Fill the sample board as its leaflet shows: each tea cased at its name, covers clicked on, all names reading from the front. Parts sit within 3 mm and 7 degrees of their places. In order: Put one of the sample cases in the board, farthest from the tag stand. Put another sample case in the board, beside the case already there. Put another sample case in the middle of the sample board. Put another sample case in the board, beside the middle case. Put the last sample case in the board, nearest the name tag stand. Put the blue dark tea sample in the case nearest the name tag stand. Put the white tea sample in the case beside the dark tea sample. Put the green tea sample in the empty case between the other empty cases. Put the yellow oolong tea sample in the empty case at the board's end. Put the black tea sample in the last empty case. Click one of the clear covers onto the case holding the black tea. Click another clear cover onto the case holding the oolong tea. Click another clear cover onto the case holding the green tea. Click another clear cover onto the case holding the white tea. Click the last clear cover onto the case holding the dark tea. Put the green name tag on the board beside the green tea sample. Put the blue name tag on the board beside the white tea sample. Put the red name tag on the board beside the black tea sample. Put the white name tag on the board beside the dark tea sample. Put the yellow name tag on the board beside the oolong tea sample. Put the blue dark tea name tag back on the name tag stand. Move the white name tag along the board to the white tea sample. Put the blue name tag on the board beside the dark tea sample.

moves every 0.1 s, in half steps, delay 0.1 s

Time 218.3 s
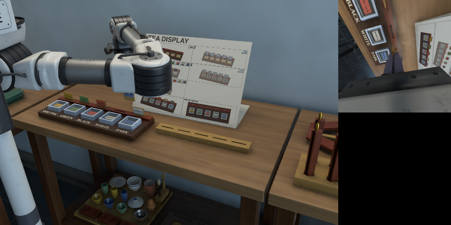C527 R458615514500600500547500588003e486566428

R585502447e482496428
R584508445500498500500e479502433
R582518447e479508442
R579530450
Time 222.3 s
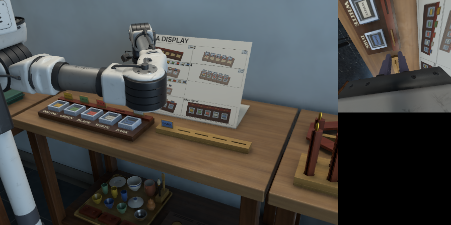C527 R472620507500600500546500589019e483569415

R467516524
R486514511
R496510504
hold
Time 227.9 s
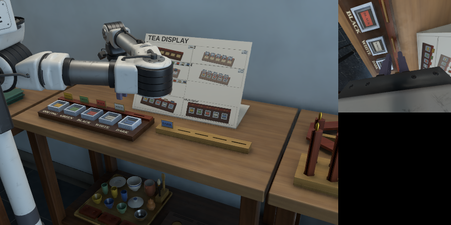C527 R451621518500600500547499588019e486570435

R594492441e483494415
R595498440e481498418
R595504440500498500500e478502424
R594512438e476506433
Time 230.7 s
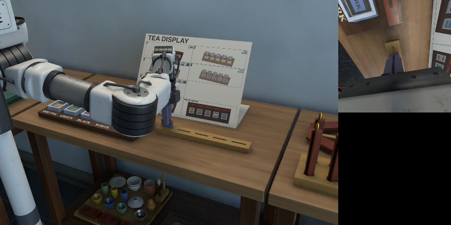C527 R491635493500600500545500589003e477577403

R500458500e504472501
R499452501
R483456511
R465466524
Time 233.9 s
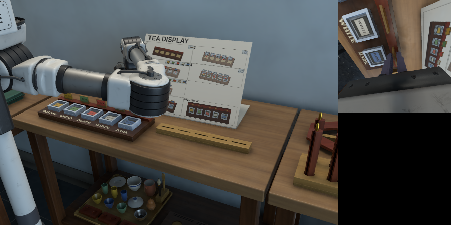C527 R465632511500600501547499588020e484576422

R500498500500500500529
hold
hold
hold
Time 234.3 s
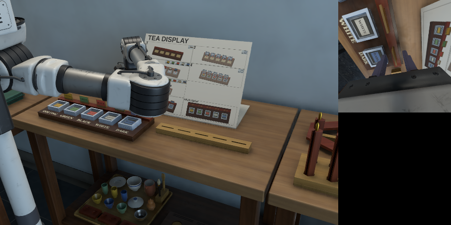C527 R465631511500600501547499588043e484576422

hold
hold
R500484500
R500452500
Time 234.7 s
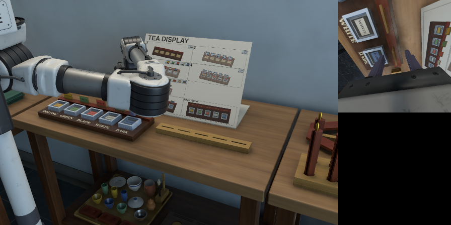C527 R465631511500600501547499588056e484576422

R500428500e506456503
R500420500
R499416501
R493410504e506450511
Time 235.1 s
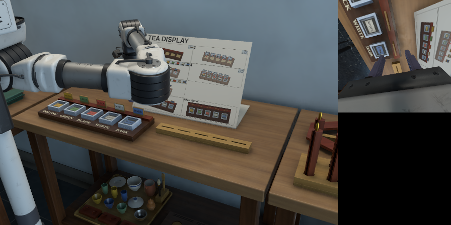C527 R465616511500600501547499588056e485568422

R482410510e503418514
R466418520e501416530
R452442528e503444542
R443476531
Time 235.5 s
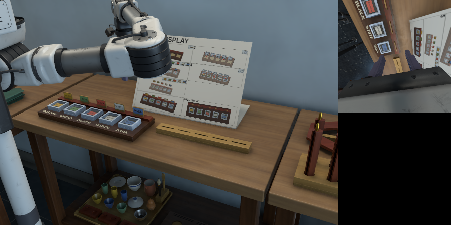C527 R460598514501600501547499588056e485554426

R450500527
R469510517
R486510508
hold
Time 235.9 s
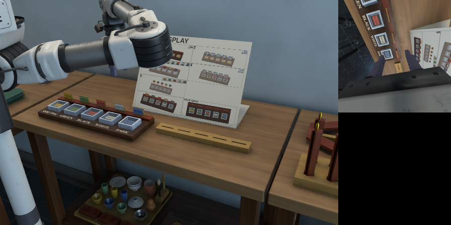C527 R451597519500600501547499588056e486551435

hold
hold
hold
hold
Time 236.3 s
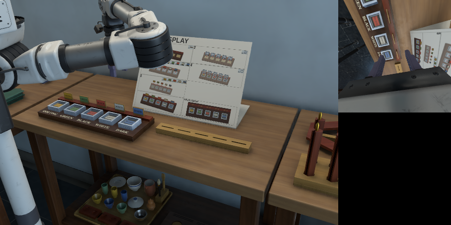C527 R451598519500600501547499588056e486551436

hold
hold
hold
hold
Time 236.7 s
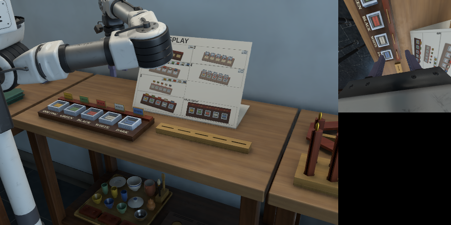C527 R451598519500600501547499588056e486551436

hold
hold
hold
hold
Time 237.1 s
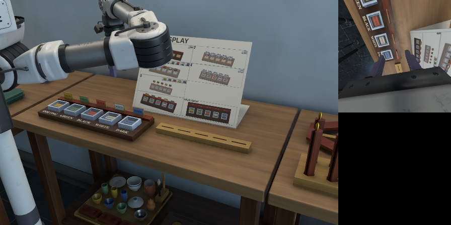C527 R451598519500600501547499588056e486551436

hold
hold
hold
hold
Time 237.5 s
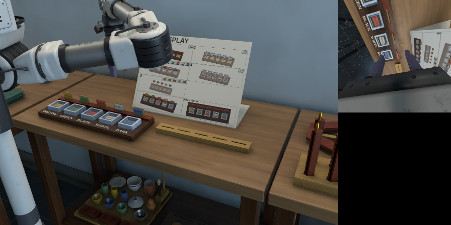C527 R451598519500600501547499588056e486551436

done
